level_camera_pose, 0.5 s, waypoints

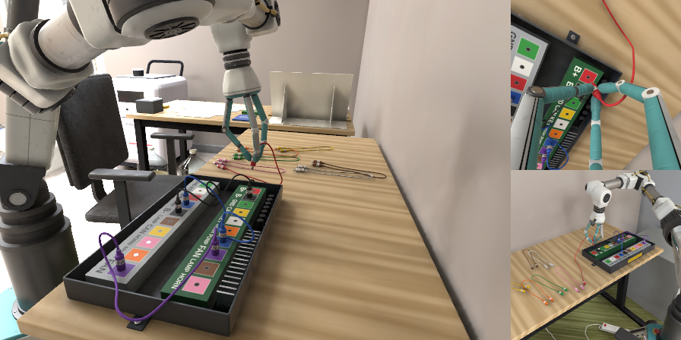R 2 227 681, 19 98 -5, 95 -20 -24, 8, tips 0 -10 198, 8 5 198, -10 6 199. Base. Camera 346, 1 36 93, 100 -2 0
R501557420519598495595480476008t500500500i500500500m500500500 B500500500

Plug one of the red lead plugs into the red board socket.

R501567417537592491590462478000t500507498i487493495m514492494
